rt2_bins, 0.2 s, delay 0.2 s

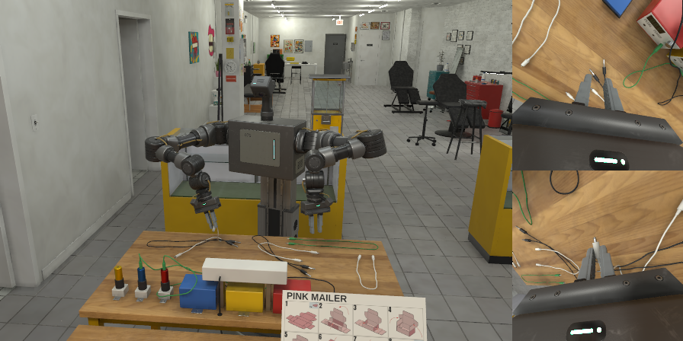R 467 -67 149, 6 35 -94, 25 -91 -32, 10. L 423 392 204, 10 10 -99, 71 -70 0, 23. Base. Camera 1944 862 943, -86 -42 -30, -44 90 0

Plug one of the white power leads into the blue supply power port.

0 130 129 164 136 139 132 255 128 128 128 128 128 128 202 128 128 128
